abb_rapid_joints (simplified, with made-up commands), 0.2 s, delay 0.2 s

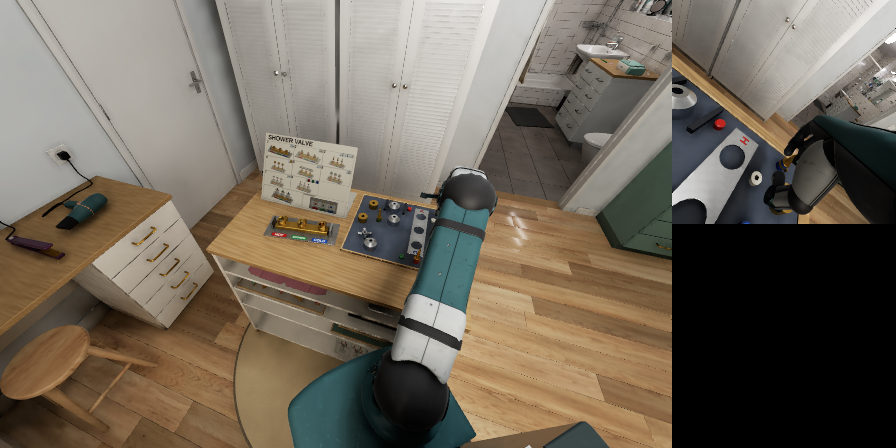R joints 47 57 71 12 -2, 555 -524 76, 4 -5 -100, 70 -71 7, 16, tips 17 25 106, 17 68 108, 6 44 74. Torso joints 659. Base. Head -21 46. Camera -10 143 774, 66 -25 -71, -37 -93 -1
MoveAbsJ [46.9,56.8,71.5,11.5,-1.7], v10, fine, tool0;
g_MoveTo 15.8;
Set_thumb [17.3,25.3,106.3];
Set_index [17.2,68.3,107.7];
Set_middle [6.2,43.9,73.8];
Set_torso [658.6];
Set_base [0.0,0.0,0.0];
Set_head [-21.4,46.1];

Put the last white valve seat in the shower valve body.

MoveAbsJ [46.9,59.2,71.0,9.6,-1.7], v100, fine, tool0;
g_MoveTo 15.9;
Set_index [17.2,68.4,107.6];
Set_middle [6.2,44.1,73.7];
Set_base [-0.3,0.0,0.0];
